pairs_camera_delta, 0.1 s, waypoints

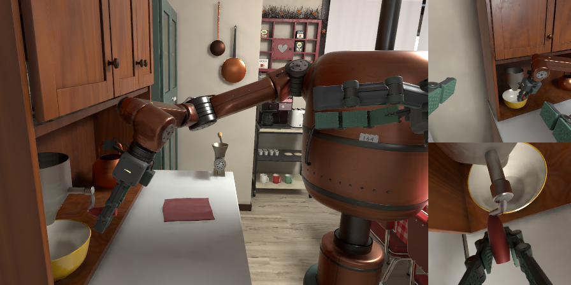R -266 190 738, -49 87 10, 1 -11 99, 22. L 136 -42 413, -95 3 32, 32 10 94, 138. Camera 568, 3 -97 -25

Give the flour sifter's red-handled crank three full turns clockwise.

R: position x=+2 y=-34 z=-28 rotation rx=+0.2 ry=-0.2 rz=+0.1 grip=-3 | L: position x=+1 y=+0 z=+0 rotation rx=+0.0 ry=+0.0 rz=+0.1
